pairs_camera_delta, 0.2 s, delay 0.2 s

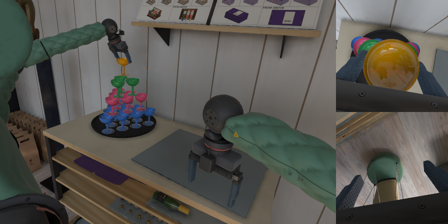R 109 198 541, -6 93 36, 72 29 -63, 110. L -268 -317 1271, 23 67 71, 82 26 -51, 87. Base. Camera 611, 6 -93 -37

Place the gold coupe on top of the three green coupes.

R: position x=+0 y=+0 z=+0 | L: position x=+0 y=+7 z=+2 grip=-4 | base forward=+0 left=+0 turn_left=+0.0
